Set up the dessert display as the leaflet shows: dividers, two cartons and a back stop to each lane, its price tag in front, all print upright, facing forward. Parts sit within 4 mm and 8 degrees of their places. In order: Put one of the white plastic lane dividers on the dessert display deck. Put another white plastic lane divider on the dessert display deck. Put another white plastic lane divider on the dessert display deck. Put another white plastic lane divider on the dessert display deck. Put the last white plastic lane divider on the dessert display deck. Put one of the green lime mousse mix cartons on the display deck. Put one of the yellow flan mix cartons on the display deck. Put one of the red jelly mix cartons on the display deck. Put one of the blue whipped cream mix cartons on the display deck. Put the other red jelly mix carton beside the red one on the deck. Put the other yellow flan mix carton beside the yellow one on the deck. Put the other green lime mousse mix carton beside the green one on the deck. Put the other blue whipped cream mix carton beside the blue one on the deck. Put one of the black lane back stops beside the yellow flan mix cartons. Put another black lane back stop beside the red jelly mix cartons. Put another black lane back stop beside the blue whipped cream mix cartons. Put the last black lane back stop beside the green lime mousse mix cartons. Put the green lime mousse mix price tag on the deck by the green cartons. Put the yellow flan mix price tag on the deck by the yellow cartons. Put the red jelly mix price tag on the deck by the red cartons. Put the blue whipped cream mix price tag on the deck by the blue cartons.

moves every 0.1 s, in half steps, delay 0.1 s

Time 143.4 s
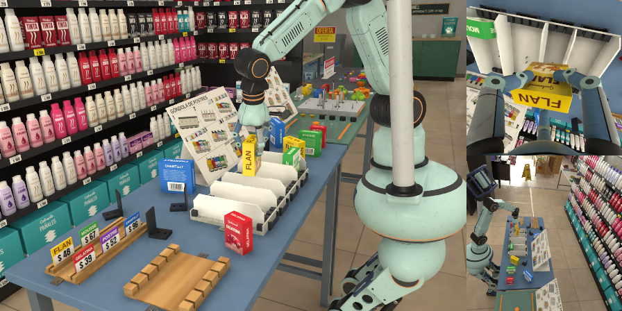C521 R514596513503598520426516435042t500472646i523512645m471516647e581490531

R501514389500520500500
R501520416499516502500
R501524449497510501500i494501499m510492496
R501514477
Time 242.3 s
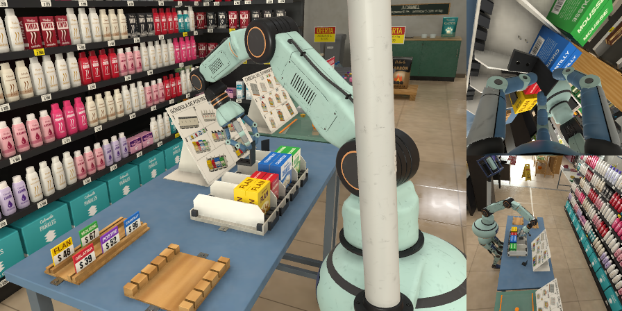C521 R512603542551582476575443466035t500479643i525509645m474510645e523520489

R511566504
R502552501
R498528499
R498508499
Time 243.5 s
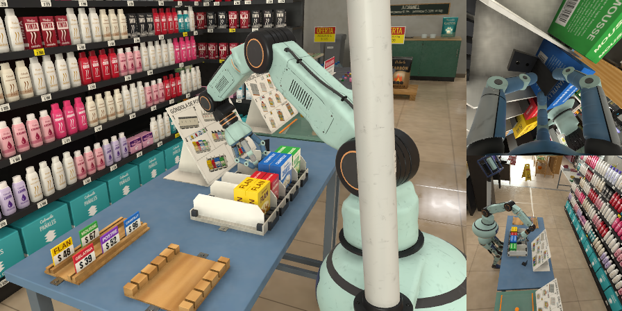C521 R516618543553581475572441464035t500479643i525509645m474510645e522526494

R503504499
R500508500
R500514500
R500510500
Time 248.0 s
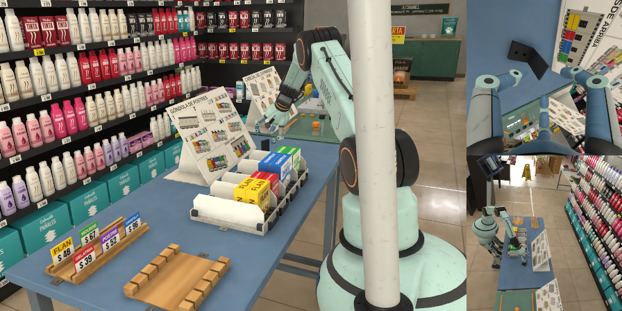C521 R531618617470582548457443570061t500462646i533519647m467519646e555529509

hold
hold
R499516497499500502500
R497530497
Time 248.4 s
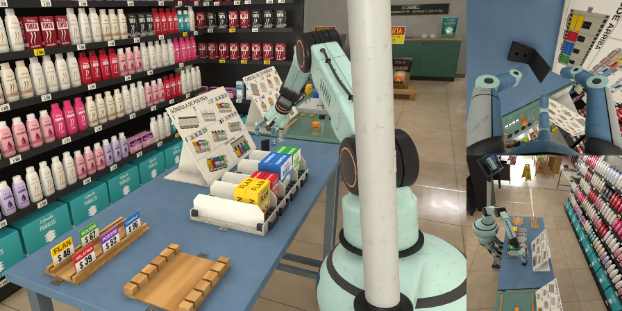C521 R531620617469582548456443569061t500462646i533519647m467519646e555529509

R496536499
R498532499501500503500t500505500i495497500m505497500
R500524500t500511500i490494500m510494500
R502512501500500500500t500511500i490494500m510494500
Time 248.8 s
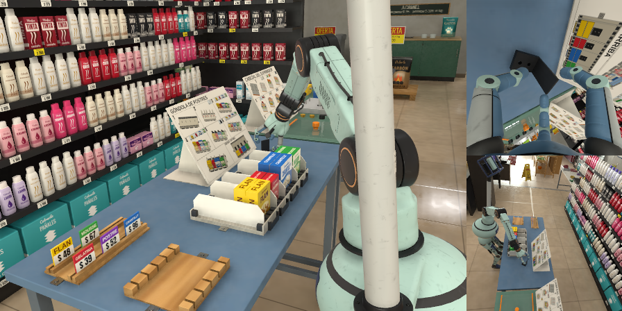C521 R531627617468582548457442569051t500467646i529517647m471517646e554533511

R500504500t500501500i498499500m502499500
Rt500502499i495497498m505498498
R499504502t500505498i490495496m509495496
R499502504t500508497i488493495m512493495
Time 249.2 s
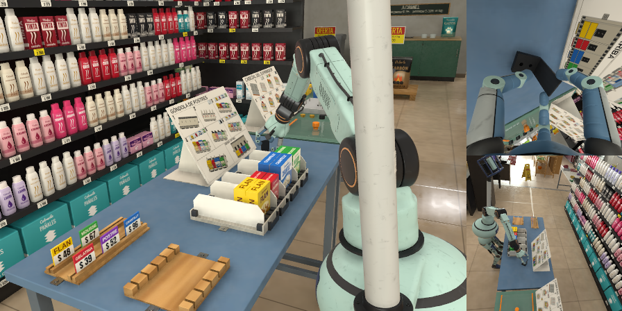C521 R531627617469582548457442569042t500473645i526514646m474514646e554533511

hold
R497502501
Rm511497497
R499498504
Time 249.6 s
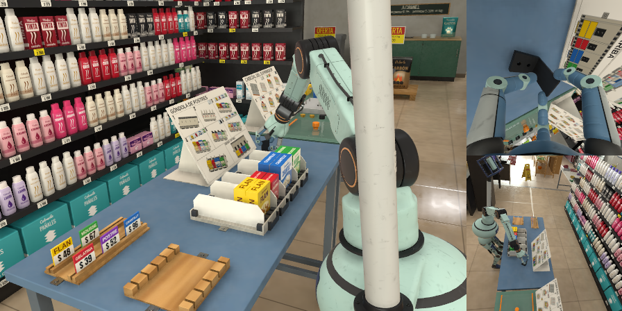C521 R530627617469582548457442569036t500478643i525511645m474511645e554533511

R499478504
R498452499
R499424491493510502500
R498412484483524504500
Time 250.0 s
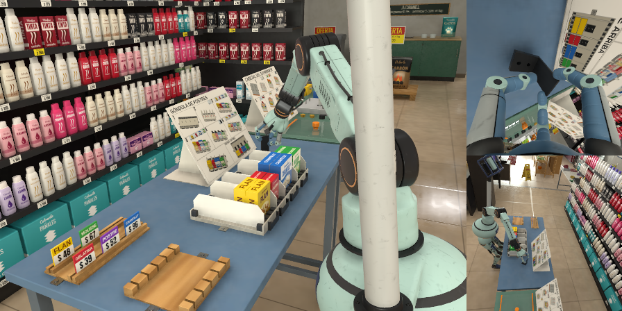C521 R530620617469582548458443570036t500478643i526510645m474510645e554531510

R497430475474540505500
R496454466469552503500
R496472462467558502500
R494482461470560501500
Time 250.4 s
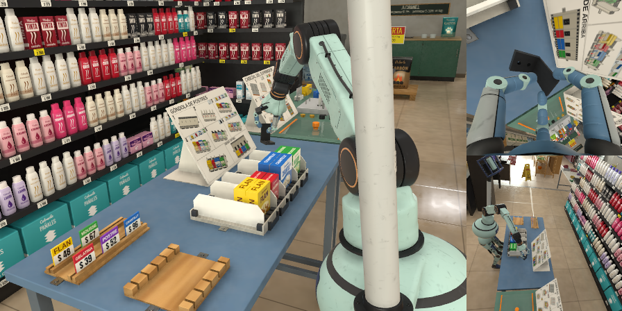C521 R530606609482591538491460591035t500478643i526510645m474510645e551522504

R496486462472562500500
R494490461475562499500
R494490461476564495500
R494492461480564492500
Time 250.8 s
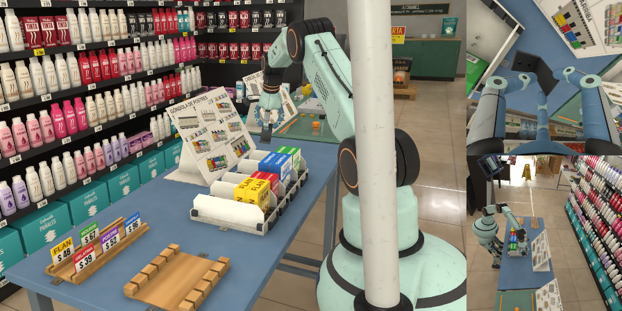C521 R529604600497597524534478592035t500478643i526510645m474510645e547522503

R496492462482564491500
R496492462485566490500
R496492460486566486500
R495492459489566483500
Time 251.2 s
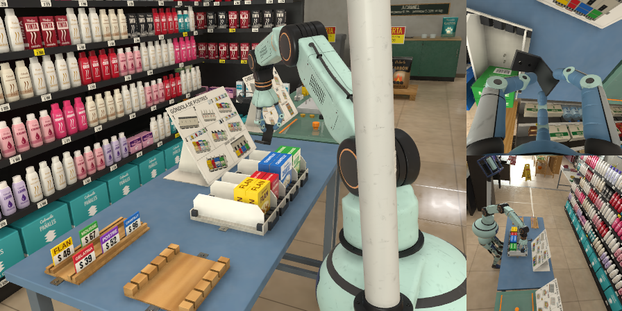C521 R528602593511599512568484571035t500478643i526510645m474510645e543524503

R494494461493566480500
R494494461495564479500
R496494462498564478500
R496494460501564475500
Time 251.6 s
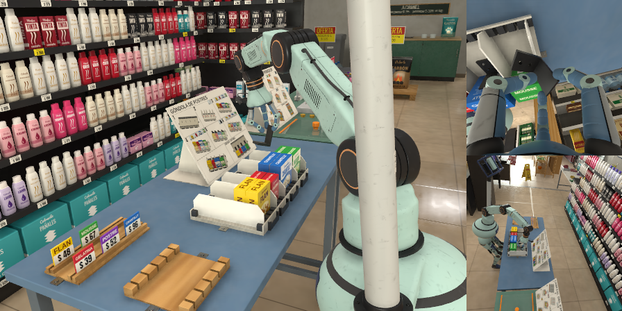C521 R528601583530595495592473528035t500478643i526510645m474510645e537529504

R496498460504562474500
R494502461505560472500
R496510462508558469500
R496522462509556467500
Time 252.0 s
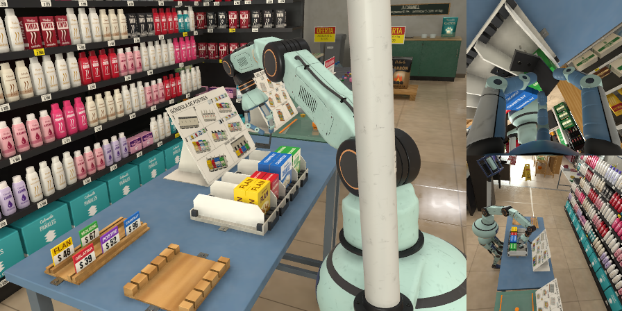C521 R527601574544588482587453484035t500478643i526510645m474510645e532535505

R496546471508542473500
R498568482505526483500
R499568491501512492500
R501554498501504498500
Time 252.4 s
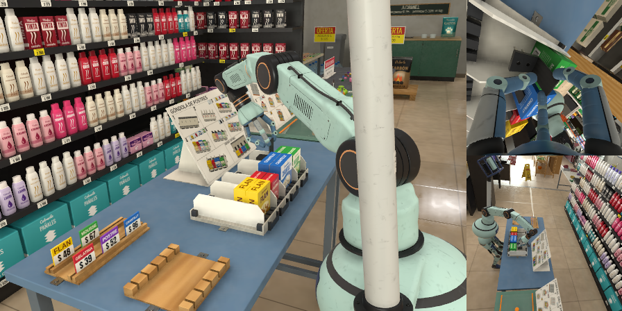C521 R527613569552582474573442464035t500478643i526510645m474510645e529544508

R501530498
hold
hold
hold
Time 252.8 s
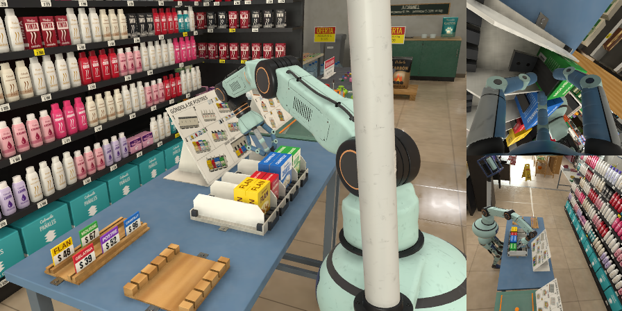C521 R527617569551582474573443464035t500478643i526510645m474510645e529545508

hold
R504506500500504500500
R511512500500506500500
R514514497
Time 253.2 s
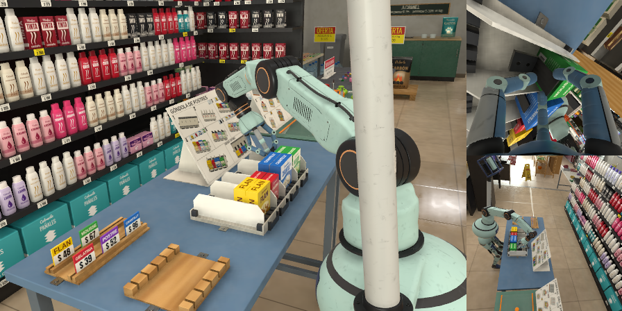C521 R528618569551582473573443462035t500478643i526510645m474510645e529545508

R512512496
R506508496
R503504499
R500508500
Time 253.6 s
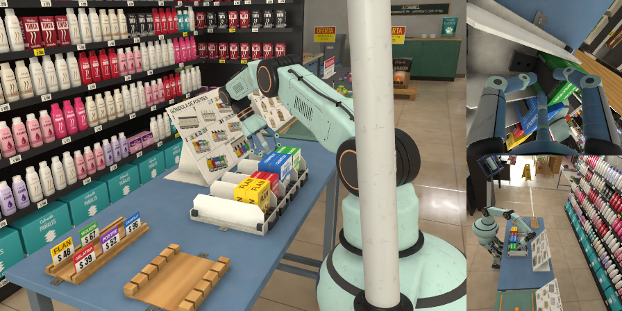C521 R529620568551582473572443462035t500478643i526510645m474510645e530544508

R500514500
hold
R500504500
hold
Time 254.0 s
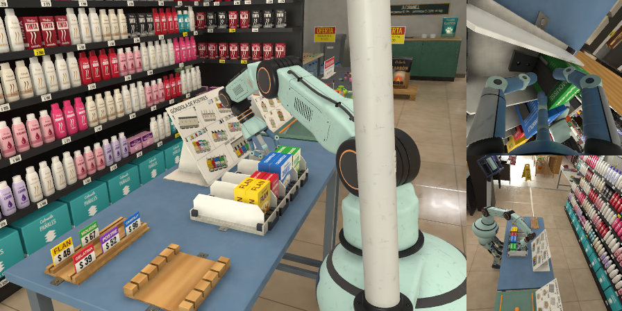C521 R529622568551582473572443462035t500478643i526510645m474510645e530545509

hold
hold
R500508500
R500516500m510498497
R497514501t500497501i493500498m507500498
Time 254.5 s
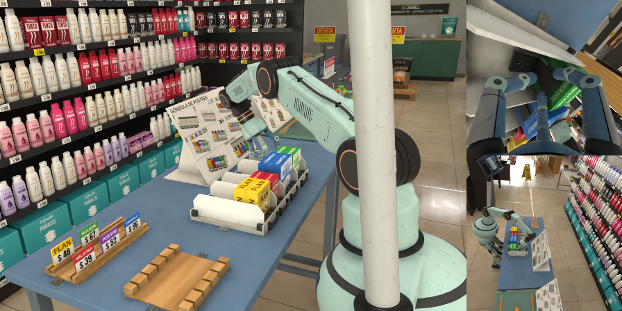C521 R529624568551582473572443462035t500478643i526510645m474510645e530546509

Rt500492502i499503500m501503500
R496502500t500489503i503506501m497505501
R495502502i503506501m497505501
R495498502i503506501m497505501
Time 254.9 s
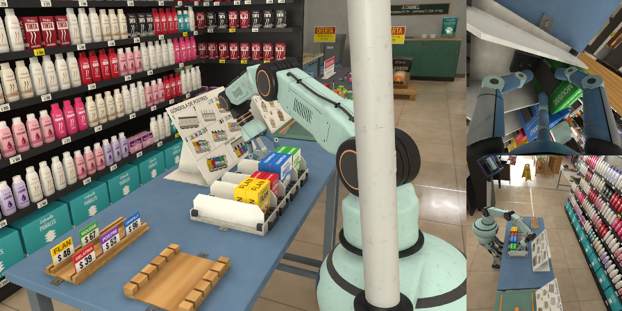C521 R529624568551582473572443462047t500468646i528514646m472515646e529547509

R494494504m498503501
R494486504i502503501m499501500
R491476505i500500501
R487456506i499499500
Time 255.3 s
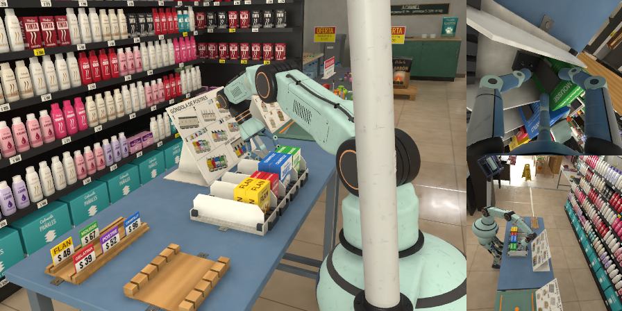C521 R527621569551582473572443462052t500467646i530518647m471517647e529548509

R483442504498500499500t500505500i495496500m505497500
R476446490494492504500t500511500i489493499m510494500
R463458475489480511500t500511500m510494500
R440478451482464519500t500502500i497498499m502498499
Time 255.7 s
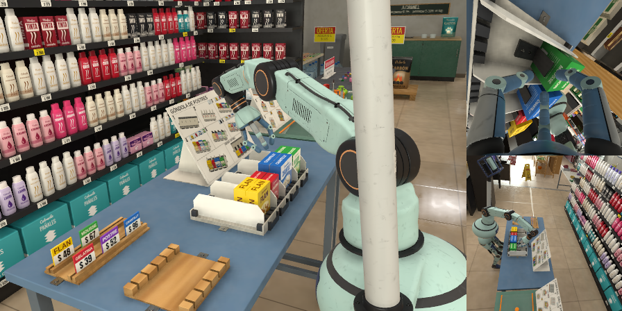C521 R521610567549583474577444469034t500476646i521513647m478513647e527544507

R421494433477450525500t500505498i493496497m507496497
R412502423476444527500t500501500i499499500m502499500
R410502422476442527500t500505499i495497499m506497499
R410504422476442527500t500507498i492495497m508495497
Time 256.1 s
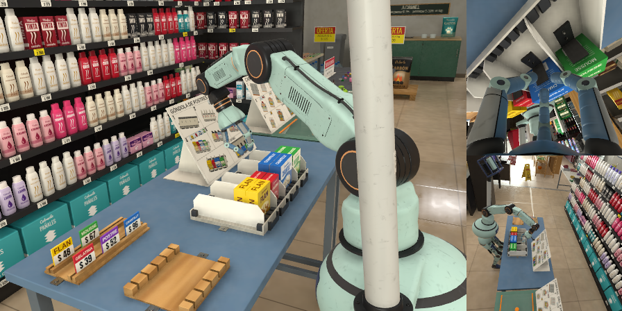C521 R503610552543588478590459512026t500479646i518510645m482510645e521530496

R410504424478440528500t500500501i500500501m500500501
R411504424479440526500t500501500i499500500m501499500
R412504423482440525500t500497502i504503503m496503503
R412504423483440526500t500498501
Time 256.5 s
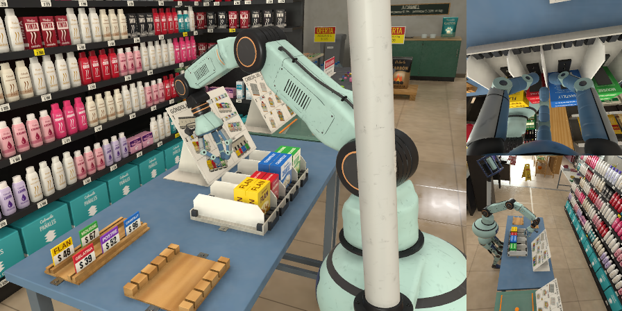C521 R486611538536592482582478552020t500481646i515509645m485509645e516525488

R412504423484440524500
R411506424484438524500
R411506424487436523500i501500500m499500500
R412504423489436522500
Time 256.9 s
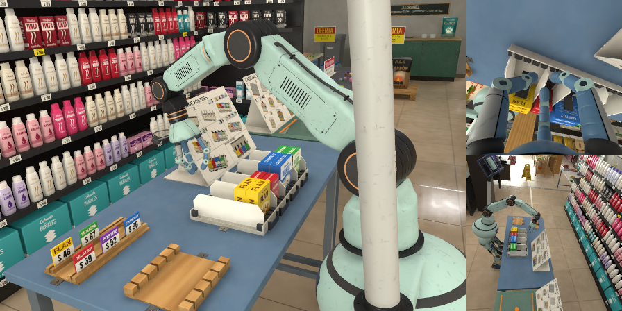C521 R463613519525596487546500589025t500479647i517510647m483511647e509520476

R412504423490436520500
R411506424492436520500
R411506424495436519500
R412506423495434519500
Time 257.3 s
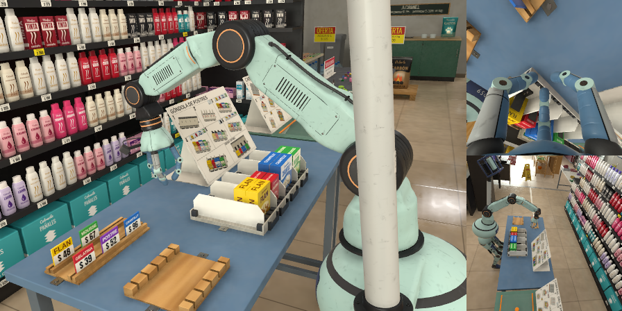C521 R444614503516598492498508600025t500479647i518510647m482510647e503520467

R410506422497434518500
R410504422498434516500
R412504423500434515500
R413506425502434516500
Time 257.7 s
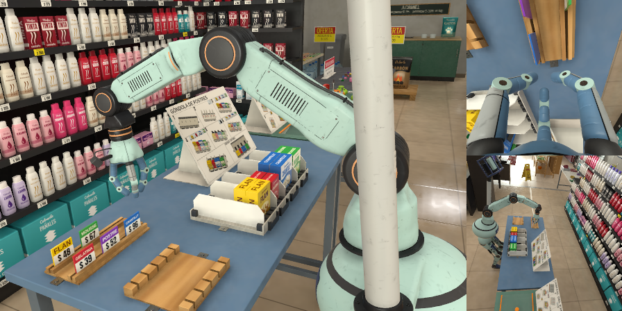C521 R426615488508600496455507589025t500479647i518510647m482510647e498523461

R413506425503434514500
R419508427504438512500
R426510437504446512500
R447516454503460508500
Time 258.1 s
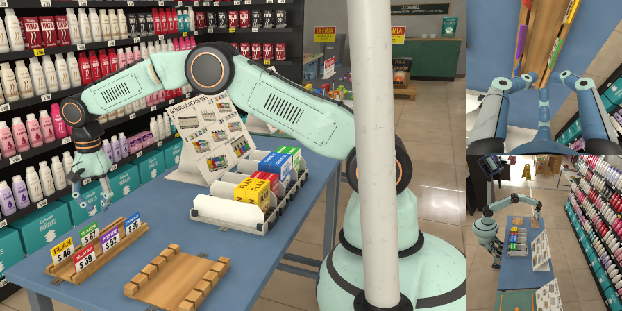C521 R406616471498600501416498554025t500479647i518510647m482510647e488532451

R470520473502476505500
R487512490
R496504499501498503500
hold
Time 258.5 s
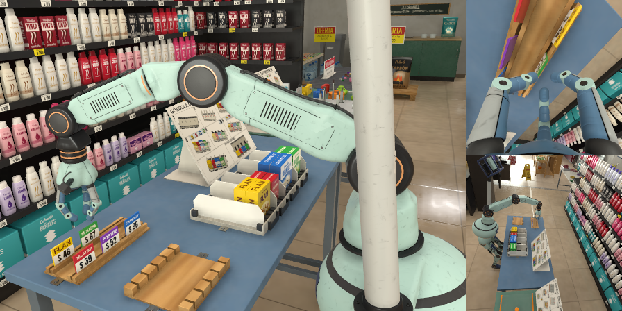C521 R401619468496600502410495544025t500479647i518510647m482510647e486535449

hold
R508510497501500503500
R513520494
R510528495501502503500
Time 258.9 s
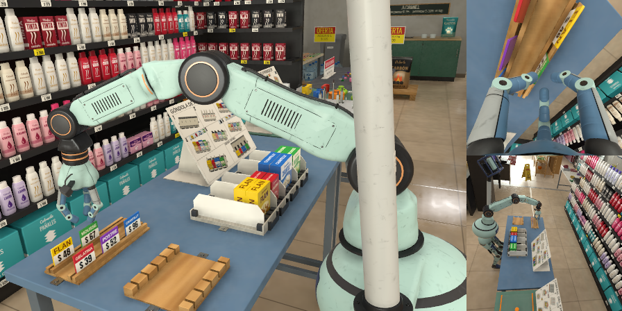C521 R402621467494600503410494544025t500479647i518510647m482510647e487534448

R503534499
R500536500
R499530502t500505500i495497500m505497500
R500518500
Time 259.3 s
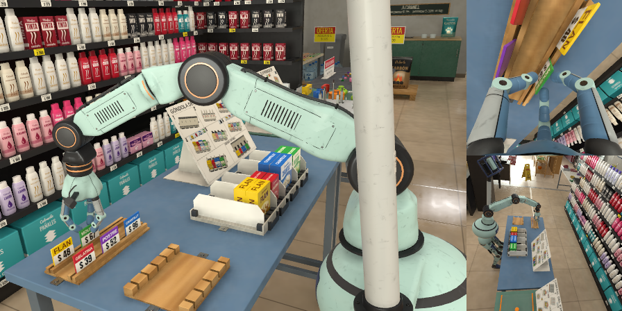C521 R403628467494600503411493545024t500480647i517510647m483510647e486535448

Rt500505500
Rt500505500i495497500m505497500
Rt500505500i495497500m505497500
Rt500505500i495497500m505497500
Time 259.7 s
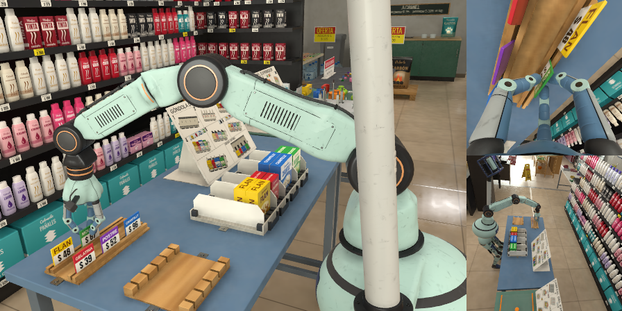C521 R403629467494600503411493545010t500487647i511506647m489506647e486535448

Rt500505500i495497500m505497500
Rt500500499i499499499m506497499
Rt500502499i498498499m503498499
Rt500506497i494496496m505496496
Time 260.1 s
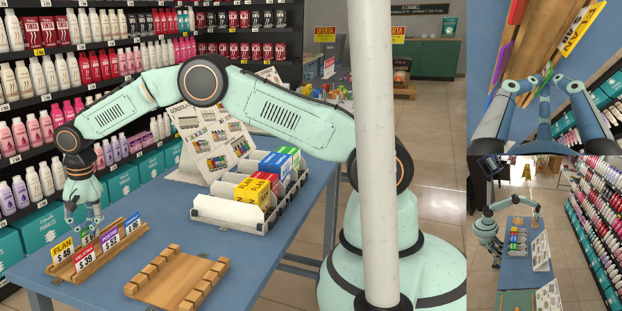C521 R403629467494600503411493545005t500488647i509506647m493505647e486535448

Rt500510495i490494494m507494494
Rt500511494i489492493m509493493
R500496500t500511495
R500476500t500510495i491492494m508492494
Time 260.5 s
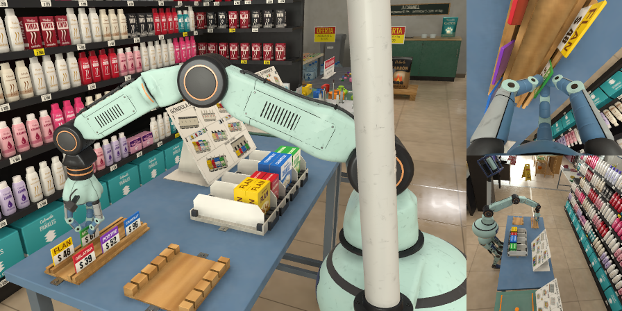C521 R403629467494600503411493545002t500490646i506505646m494505646e486535448

R503452503t500510496
R519430512
R541418522
R574432542503500499500t500510495i492492495
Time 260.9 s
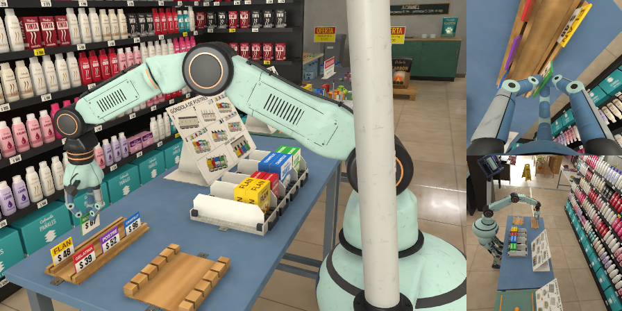C521 R407615469493600504411492545001t500489647i506505646m494505646e492525449

R602454557505500498500
R614470564505500498500
R614478564
R616480565503500497500
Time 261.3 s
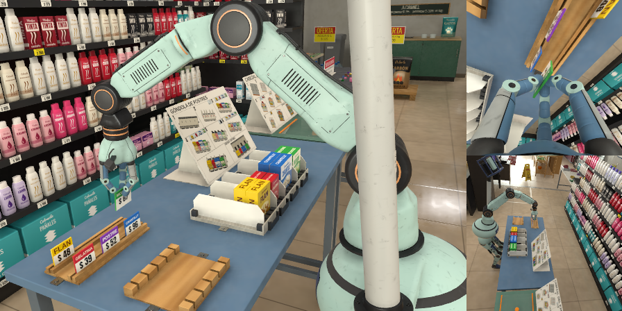C521 R431608482493600507411491544001t500489647i506505646m494505646e508507452

R616480565505498498500
R618480566505498498500i493492495m507492495
R616480565505500498500
R614480564505502498500
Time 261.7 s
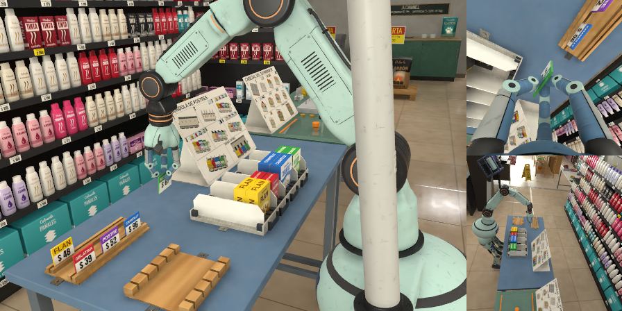C521 R456603496493599510410489543002t500489647i506504646m493504646e525496454

R616480565506500496500
R616482565
R616482565505500498500
R616480565505500498500t500511494i494491495
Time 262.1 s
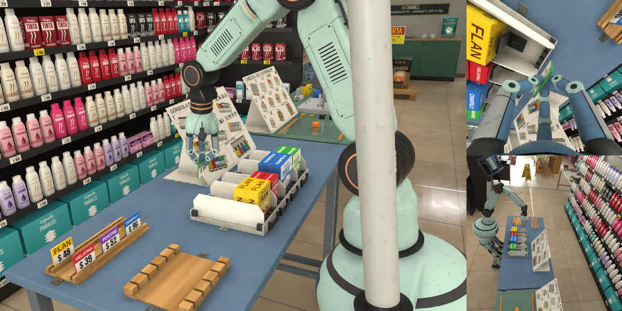C521 R481599509494599514410489543002t500489647i506504646m493504646e539489452

R618480566506500496500
R616482567506500496500
R616480567t500510495i490494494m510494494
R616480565505502498500
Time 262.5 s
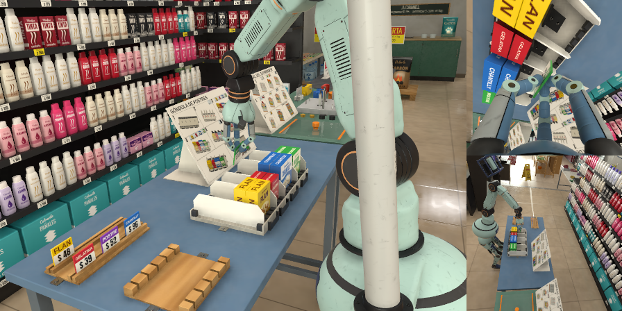C521 R504595521495598517410488542001t500489647i506504646m494504646e546487451

R618482566506502496500
R616482567506500496500
R617482568505500498500
R619484568505500498500
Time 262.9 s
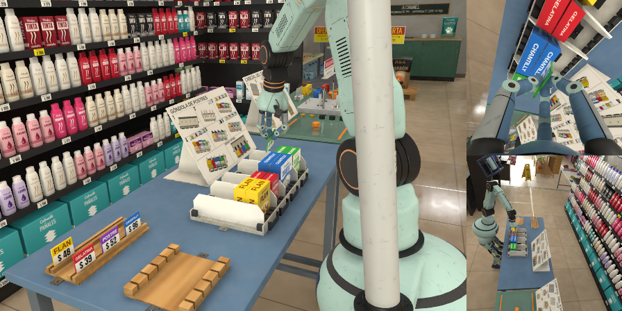C521 R529591535495598520410487542001t500489647i506505646m494505646e552485451

R616490567505500498500
R603510560505500498500
R592532551
R565558536503500497500
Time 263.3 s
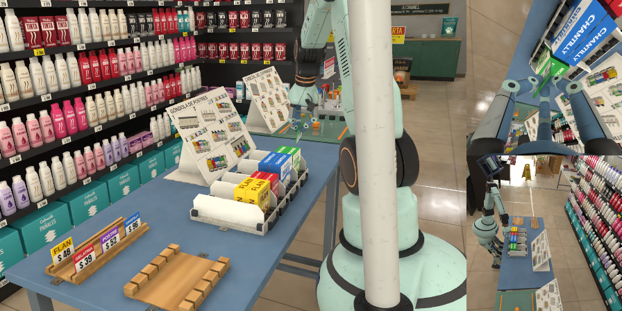C521 R555593549495597523410486541001t500489647i506505646m494505646e557487460

R538578524
R515590510
R505590504
R500578500
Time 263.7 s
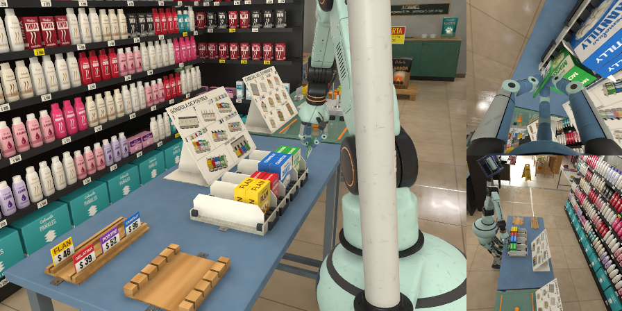C521 R560610552496597524410487541001t500489647i506505646m494505646e558493472

R501560498
R500532500
hold
R498500499
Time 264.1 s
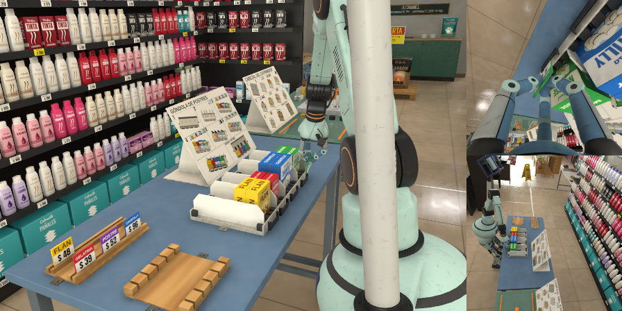C521 R560619552497597524410487541001t500489647i506505646m494505646e558495477

hold
R500500500
hold
R497504501
R492514503498500499500
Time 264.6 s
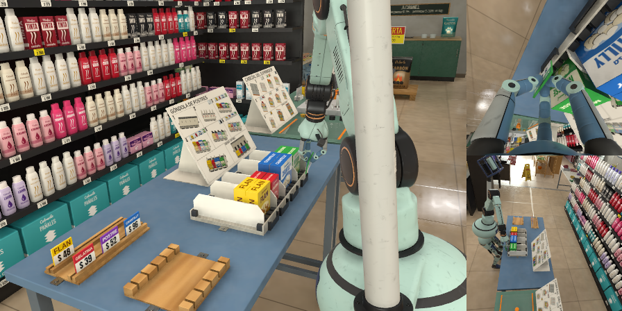C521 R560619552497597524410487541001t500489647i506505646m494505646e558496477

R490522505496500499500
R491528505
R495522502
R497510501
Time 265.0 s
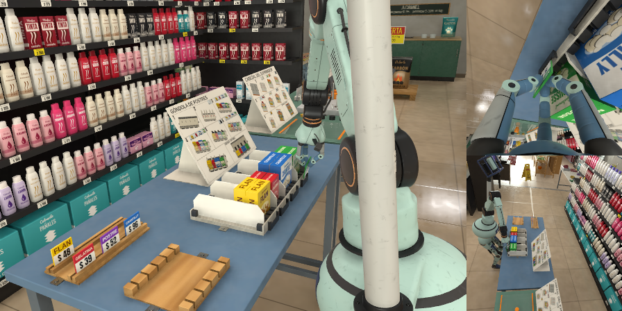C521 R558624553497597522410488541001t500489647i506505646m494505646e557498481

R497502501
R493500502
R490500498496500500500
R491502494488500502500
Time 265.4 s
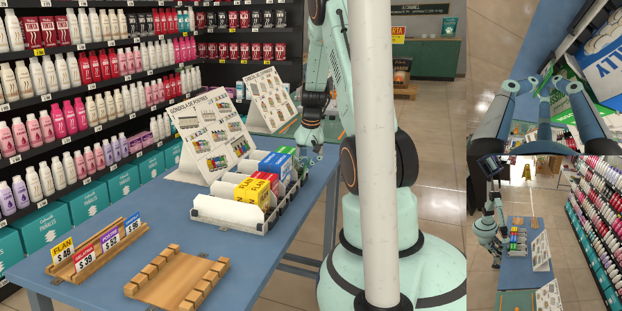C521 R557624553497598521410488541001t500489647i506505646m494505646e556499482

R495504496483500504500
R500506504479500505500
R503512510482500508500
R503516510490500513500
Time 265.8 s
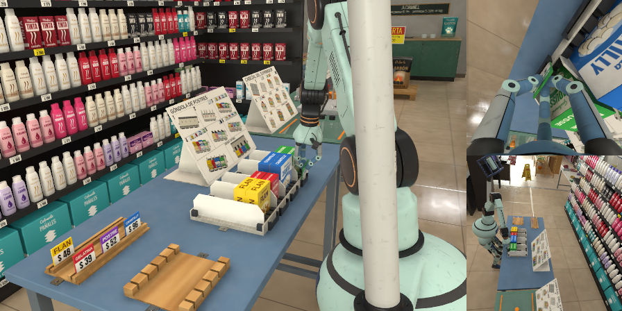C521 R556626553493599509410490543001t500489647i506505646m494505646e557502487

R502516507496500520500
R502514505501500524500
R503512503503500519500
R501506503503500510500
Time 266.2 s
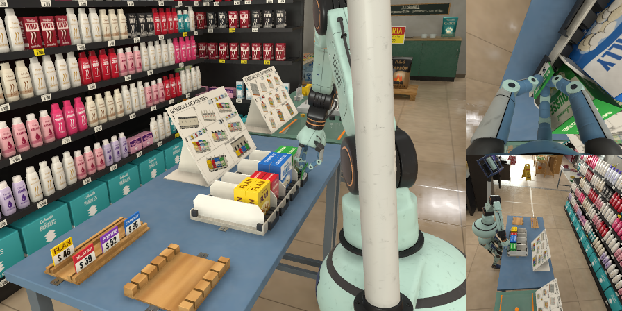C521 R556629555479597508412477543002t500490647i506505646m494505646e561505490

hold
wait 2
Rt500507496i493494495m507494495
Rt500502499i498498499m503498499
Rt500499500i501501500m499501500
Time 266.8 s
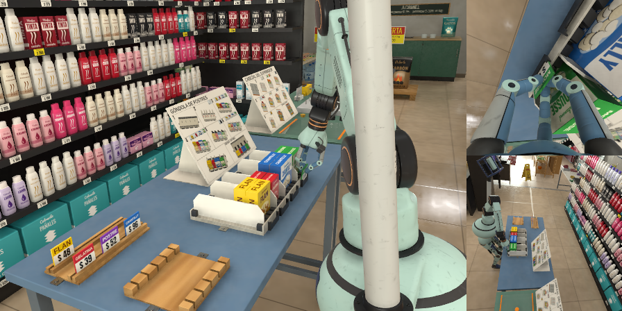C521 R556629555478597509413476543002t500489647i506505646m494505646e562505491

Rt500497500i503502500m497502500
Rt500495500i504502500m496502500
hold
Rt500499500i504501500m497501500
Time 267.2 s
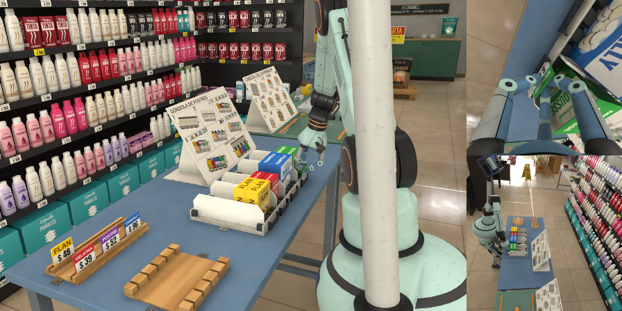C521 R556629555478597509413476543011t500485647i510508647m490508647e562505491

Rm497500500
R501496498
R503480497
R509462495t500494500i506502500m494503500
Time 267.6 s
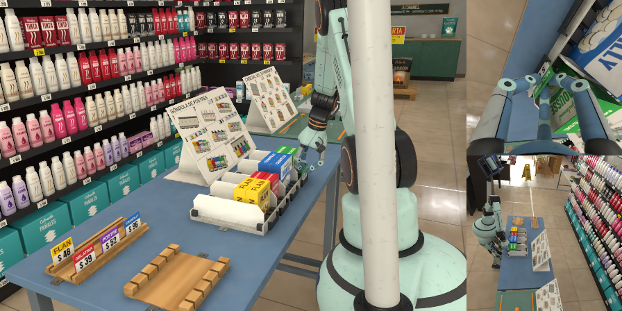C521 R556627554477597509413476543013t500485647i512508646m488508647e562504490

R510446495
R506436496
R493420491
R473410481
